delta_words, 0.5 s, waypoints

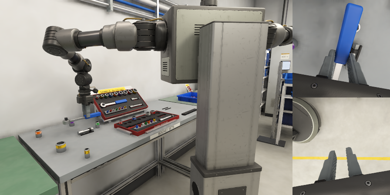R 610 193 1155, 0 100 0, 49 0 87, 21. L -358 285 998, 0 100 0, 73 1 -68, 26. Base. Camera 1255, 0 18 98, 100 2 0

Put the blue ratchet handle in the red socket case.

R down 1 L right 121 up 1 near 12 tipaway 0 close 12 B500500500
